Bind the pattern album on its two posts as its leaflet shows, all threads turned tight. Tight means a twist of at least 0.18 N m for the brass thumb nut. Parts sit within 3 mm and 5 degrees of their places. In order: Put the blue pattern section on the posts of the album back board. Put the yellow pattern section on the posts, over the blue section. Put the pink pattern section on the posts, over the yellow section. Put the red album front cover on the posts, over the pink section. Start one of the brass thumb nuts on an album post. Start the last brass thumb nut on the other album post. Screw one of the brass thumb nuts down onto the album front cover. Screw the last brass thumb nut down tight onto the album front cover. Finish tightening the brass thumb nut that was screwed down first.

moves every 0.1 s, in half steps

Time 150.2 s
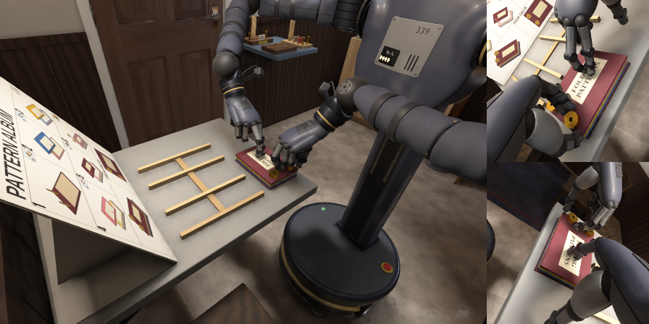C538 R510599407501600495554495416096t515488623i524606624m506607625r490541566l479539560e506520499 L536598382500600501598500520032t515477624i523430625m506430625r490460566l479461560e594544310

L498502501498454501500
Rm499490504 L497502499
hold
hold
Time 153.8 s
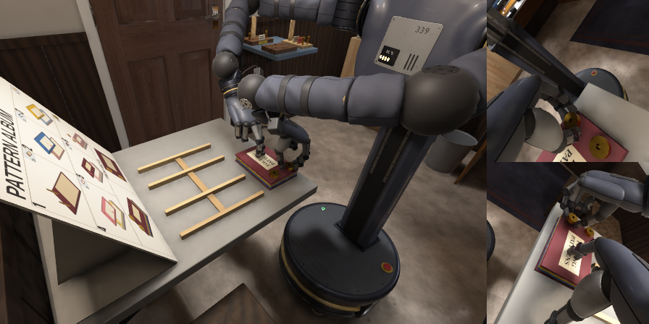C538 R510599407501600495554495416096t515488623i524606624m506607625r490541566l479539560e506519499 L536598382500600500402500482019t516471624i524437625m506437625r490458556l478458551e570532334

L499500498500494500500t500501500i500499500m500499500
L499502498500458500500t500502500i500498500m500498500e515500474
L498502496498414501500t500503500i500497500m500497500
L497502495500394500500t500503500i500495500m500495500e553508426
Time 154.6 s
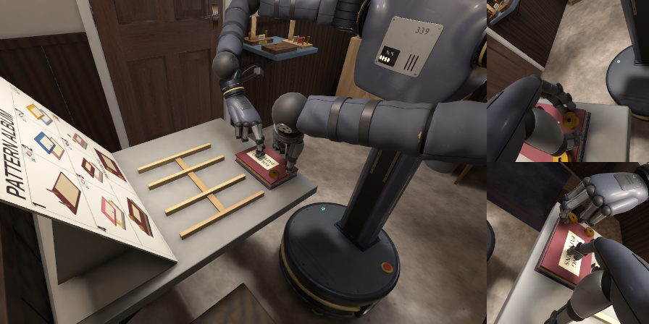C538 R510599407501600495554495416096t515488623i524606624m506606625r490541566l479539560e506520499 L536598382500600499475499403031t515477625i524430625m506430625r490460561l478460555e587532313

L497500499503394501500r500500502l501502503e556460452
L497500499503410501500r500500502l501501503
L497500499501430502500r500500502e518444483
L497502499500442500500r500500502
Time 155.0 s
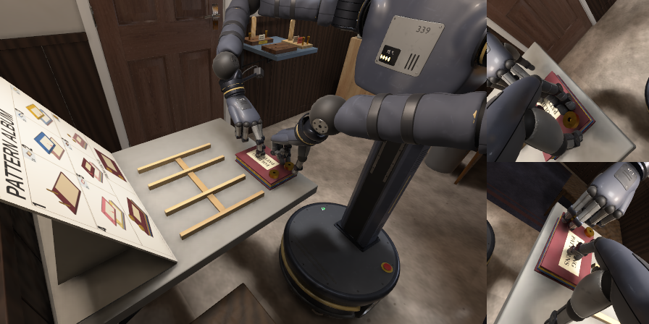C538 R510599407501600495554495416096t515488623i524606624m506606625r490541566l479539560e506519499 L537598382500600499545499411032t515477625i524430625m506430625r490459564l479462558e595522306

L497500499502446499500r500500502l500499501
L498500501502446499500r500500502e513510491
Re493496483 L500502500500442500500l500499501e525560484
L496502497500440500500l500500501e527586487
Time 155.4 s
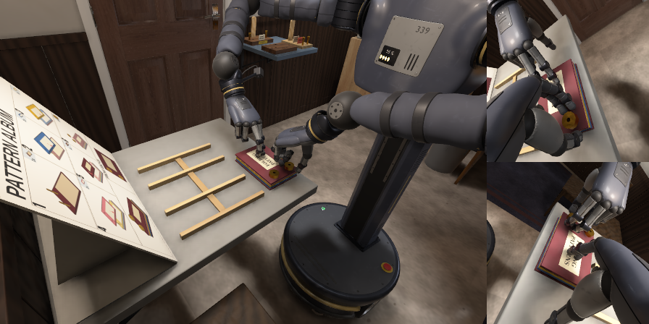C538 R510599407501600495554495416096t515488623i524606624m506606625r490541566l479539560e506520499 L537598382501600499578499437032t515477625i524430625m506430625r490459566l479461559e598523304

L495502498500436500500e521594498
Rm500490503 L495504498500418500500e506596515
L495500498498398501500
L495500498498390501500
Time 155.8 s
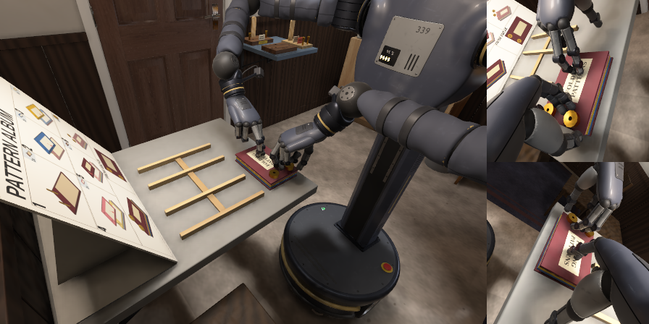C538 R510599407501600495554495416096t515488623i524606624m506606625r490541566l479539560e506520499 L537598382501600500600499498032t515477625i524430625m506430625r490459566l479461560e599542307

L496500500499400503500e445550557
L496502500498440501500
hold
L497502499499498498500
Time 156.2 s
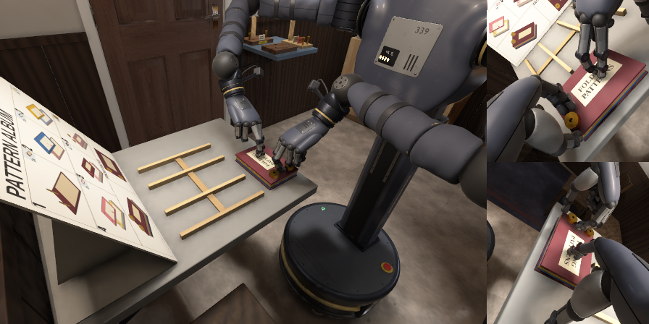C538 R510599407501600495554495416096t515488623i524606624m507607625r490541566l479539560e506520499 L536598382500600500594500534032t515477625i524430625m506430625r490459566l479461560e591549315

hold
L497502499t500494500i500505500m500504500
Lm500510500
L497502499t500494500i500505500m500504500
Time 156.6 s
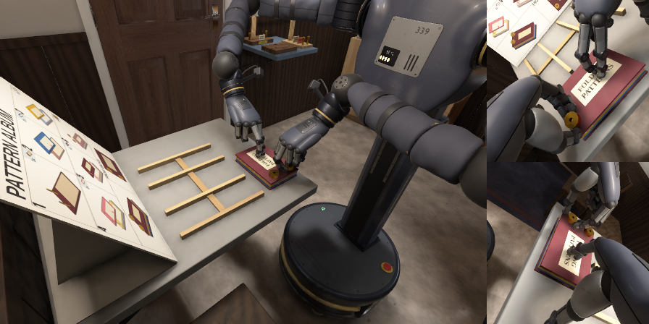C538 R510599407501600495554495416096t515488623i524606624m507607625r490541566l479539560e506520499 L536598382500600500594500534022t515472625i524434625m506436625r490459566l479461560e591549315

Lt500495500i500505500m500505500
Rm499490503 Lt500499500i500501500m500501500
Lt500494498i499502499m500504499r500500499l500500499
L498502501500512500500t501489496i499505498m500506497r500500497l501500497
L498502501500552500500t501486496i499507498m499508497
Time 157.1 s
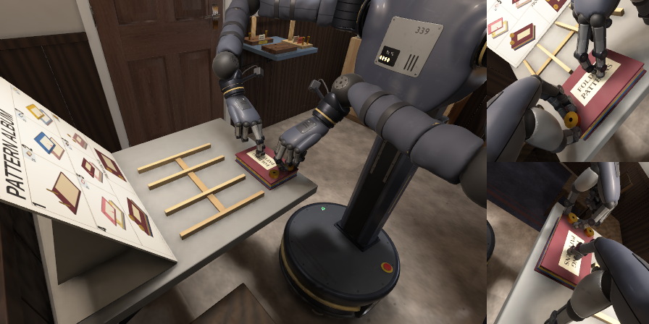C538 R510599407501600495554495416096t515488623i524606624m506607625r490541566l479539560e506520499 L536598382500600500595500531019t515470624i524436625m506437625r490459565l479461559e592549314

L499502498501590497500t501489497i499505499m500506498r500500497l501499497e550452446
L499502498501604497500t500492498i499504499m500505498r500500497l501500497
L500502500502602499500t500491498i499505499m500506498l500500498e531428461
L498502501502588499500t500490497i499506498m500507497r500500497l500500498
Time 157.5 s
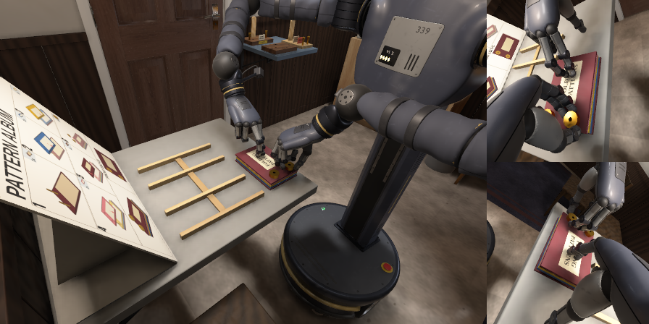C538 R510599407501600495554495416096t515488623i524606624m506606625r490541566l479539560e506520499 L537598382500600499592499461018t515469624i524436625m506436625r491460561l479461555e600537304

L497502499502574499500t501488497i499507498m500508497r499500497l500500498
L499502498502568499500t501489497i499506498l500499498
L499502498502566499500t501490497i499505499m500506498r500499498l500499498
L499502498502564499500r500499498e482484510
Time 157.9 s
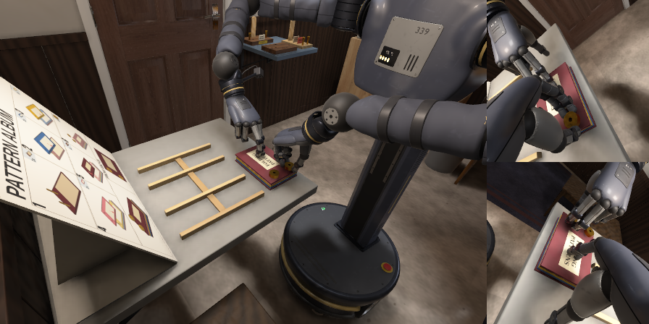C538 R510599407501600495554495416096t515488623i524606624m506607625r490541566l479539560e506520499 L536598382500600499559499420018t515470624i524436625m506437625r490460558l479460552e599527304

L500502500500564500500l500499499
L500502500499570498500t500492498i500504499r500499499l500499499
L500502500501584497500e463532529
L500502500502598499500t500490498i499505499r500499499
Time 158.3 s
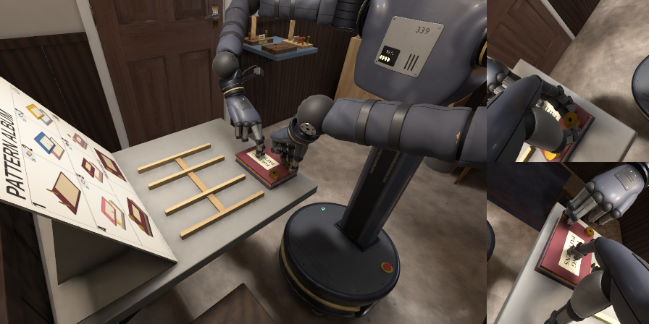C538 R510599407501600495554495416096t515488623i524606624m506607625r490541566l479539560e506520499 L536598382500600499510499400019t515470624i524436625m506437625r490458557l478459551e593531308

L500502500502606499500t501489497m500507498r499499499e438520554
Rm499490503 L500502500499608498500t502487496i499505498m500507497r499499499
L499502498499610498500t502486496
L499502498499610498500e436492575
